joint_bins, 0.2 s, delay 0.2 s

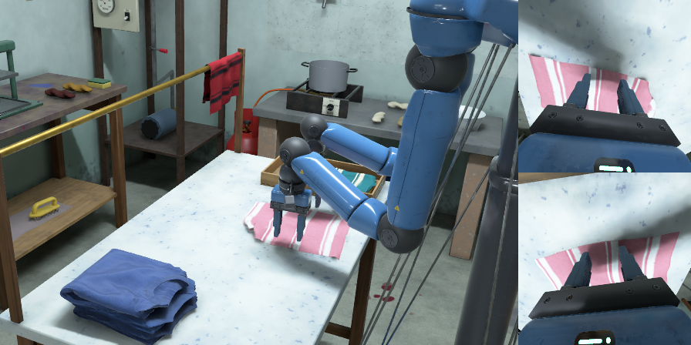R joints -19 0 113 0 -113 -76, 404 -103 38, 0 0 -100, -100 -9 0, 51. L joints -20 -3 116 0 -113 -65, 384 105 38, 0 0 -100, 100 10 0, 50. Torso joints 670. Base. Camera -28 1345 759, 35 -85 -39, -92 -39 5

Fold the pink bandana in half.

129 129 125 128 130 129 139 129 128 126 128 130 127 135 128 128 128 128
